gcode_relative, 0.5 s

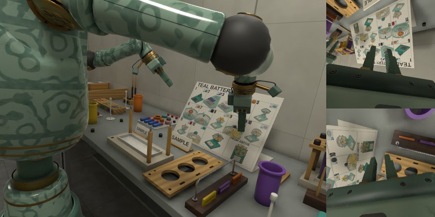R 525 -384 183, 24 0 -97, -89 -41 -22, 20. L 520 -34 270, 48 -48 -73, 71 71 0, 24. Base. Camera -97 -669 395, 66 71 -26, 74 -66 7

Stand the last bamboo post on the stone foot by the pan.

T1 G91 G1 X37.7 Y-46.4 Z-33.4 A-12.5 B-1.2 C16.8 S19.7
